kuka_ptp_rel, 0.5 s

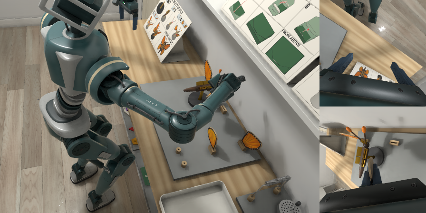R joints 106 79 -105 95 -61 63 6, 491 -368 182, 34 49 -80, 14 -87 -48, 3. L joints 123 48 -99 113 -63 96 -115, 380 182 280, 0 0 -100, 0 100 0, 110. Torso joints 352. Base. Camera -310 -868 1003, 47 50 -73, 79 -61 10

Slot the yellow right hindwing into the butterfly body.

R: PTP_REL {A1 -1.20, A2 6.01, A3 0.59, A4 9.34, A5 1.81, A6 -8.88, A7 25.26}
R: GRIP(0.4)
